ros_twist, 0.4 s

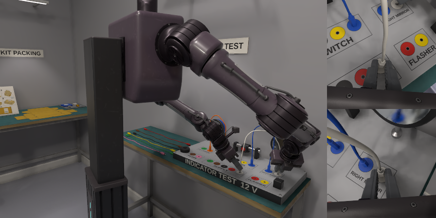R 587 -207 865, 39 48 -79, 76 -65 -2, 12. L 449 -106 865, 57 -25 -78, -39 -92 1, 12. Base. Camera -299 -758 1316, 48 85 -21, 87 -49 1

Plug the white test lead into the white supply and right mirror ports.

right_twist: {linear: {x: -0.006, y: -0.001, z: -0.020}, angular: {x: -0.01, y: 0.02, z: 0.00}}
right_gripper: {position: 0.000}
left_twist: {linear: {x: -0.001, y: 0.003, z: -0.019}, angular: {x: 0.03, y: 0.02, z: 0.00}}
left_gripper: {position: 0.000}
cmd_vel: {linear: {x: 0.000, y: 0.000}, angular: {z: 0.000}}
